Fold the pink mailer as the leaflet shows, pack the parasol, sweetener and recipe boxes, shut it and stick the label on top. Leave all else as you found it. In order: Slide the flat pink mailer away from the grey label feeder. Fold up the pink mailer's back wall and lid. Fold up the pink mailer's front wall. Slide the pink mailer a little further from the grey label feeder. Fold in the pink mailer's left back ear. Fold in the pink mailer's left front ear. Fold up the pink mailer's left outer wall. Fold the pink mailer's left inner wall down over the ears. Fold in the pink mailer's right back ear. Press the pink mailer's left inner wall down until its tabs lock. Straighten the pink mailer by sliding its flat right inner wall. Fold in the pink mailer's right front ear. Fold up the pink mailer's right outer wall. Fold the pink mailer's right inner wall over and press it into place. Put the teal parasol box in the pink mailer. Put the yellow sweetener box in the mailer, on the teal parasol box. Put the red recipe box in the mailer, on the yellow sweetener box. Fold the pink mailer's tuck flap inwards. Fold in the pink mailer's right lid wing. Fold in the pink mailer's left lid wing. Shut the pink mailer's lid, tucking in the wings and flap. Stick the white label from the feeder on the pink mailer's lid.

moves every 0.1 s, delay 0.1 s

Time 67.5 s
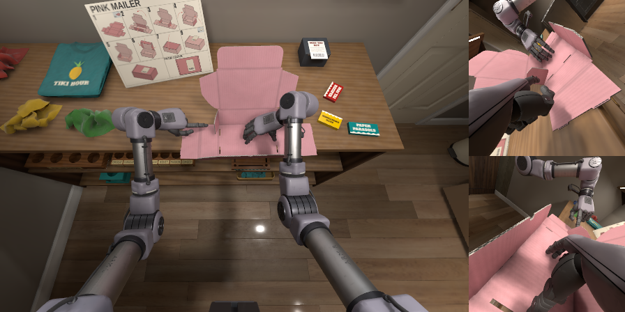C568 R524662330498600498400497496096t515488623i526605624m505607625r484606622l460602603e542633258 L444658340501595532402508480000t542416585i530357597m505460564r489463558l473464555e431640247 E500569

Rt500501500 L489501481483507498500
Rm500499501 L489500478483507498500
L487502469485506498500
Rt499500500 L487504459489505499500
L487507451493503499500
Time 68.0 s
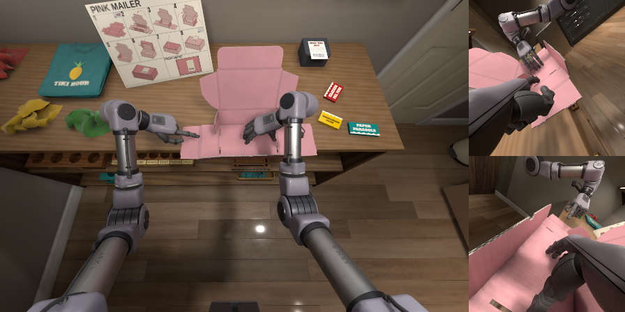C568 R524663330498600498400498496096t515489623i526605624m505606625r484606622l460602603e542633258 L438659327506600505401507489000t542416585i530357597m505460564r489463558l473464555e421636251 E500569

L490508447
Rm500498502 L497510446
Rt500500499 L507511452
Rt500499499 L522509472
Rt500498499m500499503 L532505498
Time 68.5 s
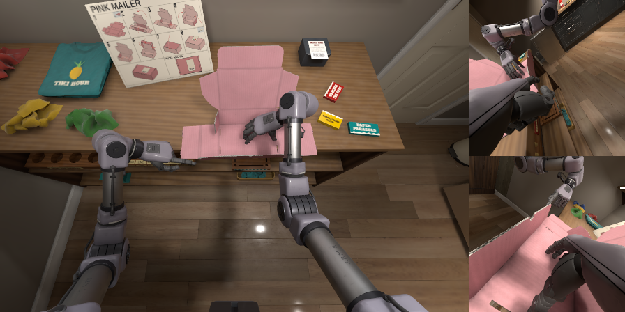C568 R524663330498600498400497496096t515488622i526605624m505605625r484606622l460602603e542632258 L439664301507600501401507490000t542416585i530357597m505460564r489463558l473464555e411644226 E500569

Rt500497499 L525499519
L510495528
Rt500500501 L503493532
Rt500502501 L507493531
L516494527
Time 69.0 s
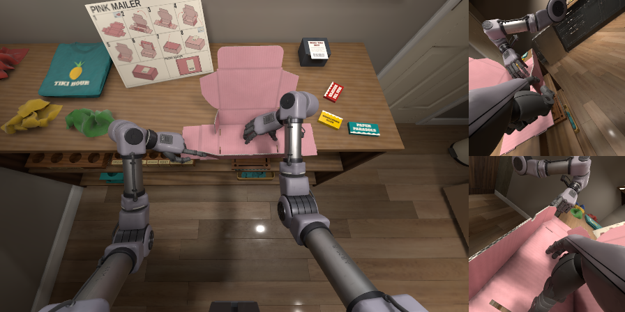C568 R524662330497600498400497496096t515486622i526605624m505606626r484606622l460602603e542633258 L446662313507600500401507491000t542416585i530358597m505460564r489463558l473464555e423644237 E500569

Rt500501501 L523495523i500499500
L528497515i500500501
L531498508i500499499
L532500499i500498497
L531502491i501496495
